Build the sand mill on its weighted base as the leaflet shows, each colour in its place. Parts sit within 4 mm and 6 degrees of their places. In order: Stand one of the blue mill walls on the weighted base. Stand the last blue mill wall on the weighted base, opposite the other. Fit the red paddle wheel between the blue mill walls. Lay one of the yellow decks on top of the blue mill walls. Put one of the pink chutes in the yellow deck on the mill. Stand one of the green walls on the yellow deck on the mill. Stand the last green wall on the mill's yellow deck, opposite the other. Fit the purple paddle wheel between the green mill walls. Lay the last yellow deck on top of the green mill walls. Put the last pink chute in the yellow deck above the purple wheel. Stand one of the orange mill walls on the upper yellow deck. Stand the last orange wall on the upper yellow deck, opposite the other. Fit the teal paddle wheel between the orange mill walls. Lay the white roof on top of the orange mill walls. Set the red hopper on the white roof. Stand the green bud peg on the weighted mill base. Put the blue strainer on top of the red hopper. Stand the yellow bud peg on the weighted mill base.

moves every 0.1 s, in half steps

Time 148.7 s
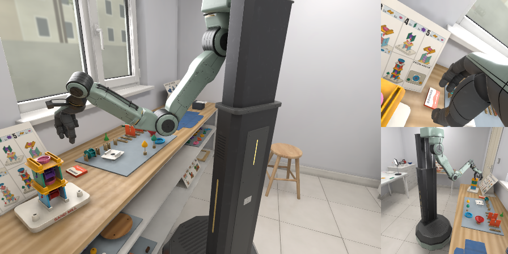C521 R381591444495600501424496565048t519523649i531590650m508590650r487548579e477578458

R518508606503522502500
R518508606502522501500
R519508605502524501500
R519510605502524501500
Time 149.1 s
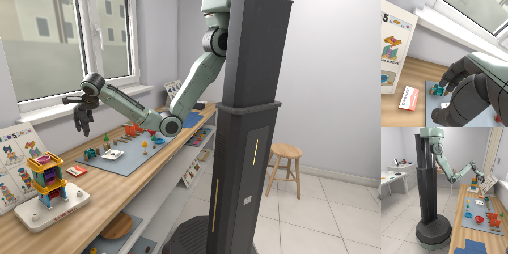C521 R385593468494600503436494577048t519523649i531590650m508590650r487549579e481583467

R517508604503524502500
R519510605504526500500
R519510605503528499500
R519510605502528501500
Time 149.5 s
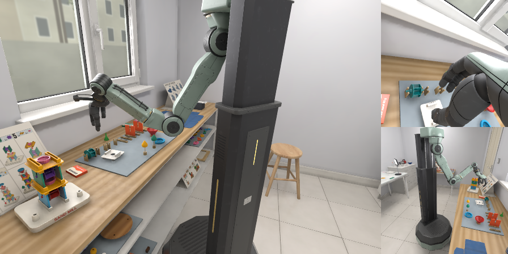C521 R389595491494600505452493588048t519523649i531590650m508590650r487549579e484585475

R517510604502526501500
R517510604503526502500
R517510604504528500500
R519510605503528499500
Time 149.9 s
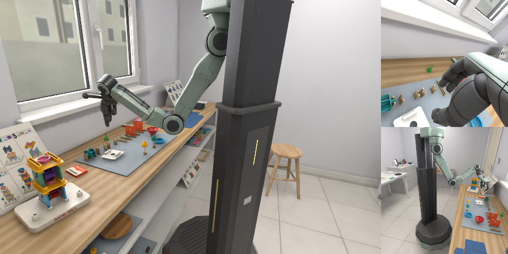C521 R393597514494600507471491595048t519523649i531590650m508590650r487549579e484585483

R516510605502528501500
R516512605502526501500
R517512604503526499500
R517512604503526499500
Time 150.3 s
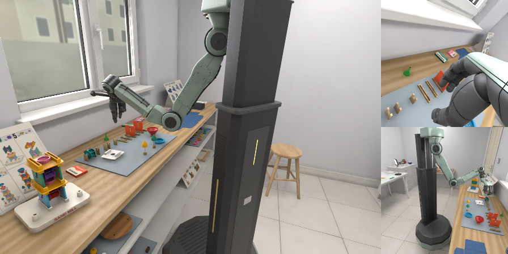C521 R397600538496600509492491599048t519523649i531590650m508590650r487549579e482584491

R517512604503526499500
R517514604503526499500
R517514604503526499500
R517516604501524498500
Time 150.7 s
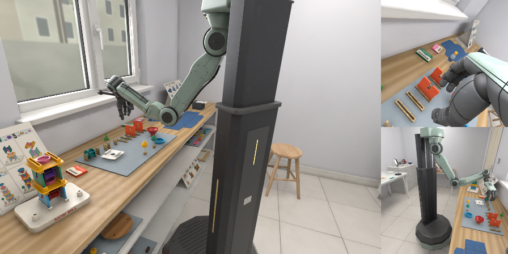C521 R401603561499600510512490599048t519523649i531590650m508590650r487549579e479581500

R516516605501524498500
R516518605503522499500
R517520604503520499500
R517526601501520498500
